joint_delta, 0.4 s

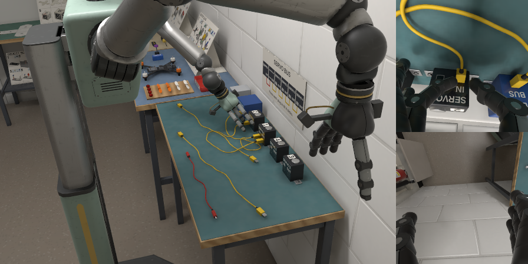R joints -20 132 -5 82 -65 43 8, 458 -614 433, 0 0 -100, 0 100 0, 126, tips 0 -75 145, 23 74 147, 0 74 147, -23 74 147. L joints 62 58 -105 98 -20 -34 21, 567 318 50, 54 -1 -84, -1 100 -2, 16, tips 0 19 144, 23 -78 145, 0 -14 146, -23 -78 145. Torso joints 871. Base. Camera 72 -1166 888, 17 85 -50, 97 -23 -6

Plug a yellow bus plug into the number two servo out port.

R498500501499501501500500 L472555525569468404626504t500500501i500482489m500496500r500482489 B500500500
